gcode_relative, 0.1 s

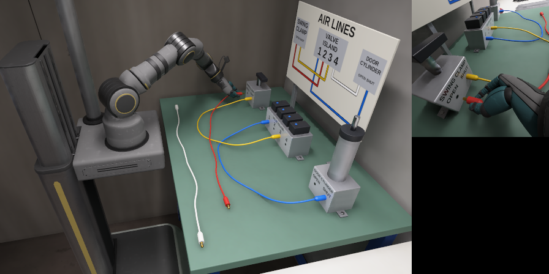R 557 312 43, 74 29 -61, 1 -91 -42, 3, tips 15 28 105, 14 51 106, 6 38 53. Base. Camera 154 -848 655, 17 80 -58, 98 -21 0

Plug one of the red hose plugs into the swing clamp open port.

G91 G1 X0.0 Y0.0 Z0.0 A0.0 B0.0 C0.0 S0.0
